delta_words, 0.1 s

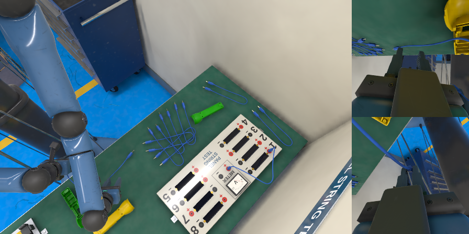R -445 877 232, -6 86 51, -100 -4 -5, 12. L -265 942 155, 0 76 65, -100 4 -5, 34. Base. Camera 1011, -1 90 44, 100 1 0

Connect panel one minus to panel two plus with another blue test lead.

R left 2 tipaway 0 close 12 L left 2 up 1 near 1 tipaway 0 B499499500
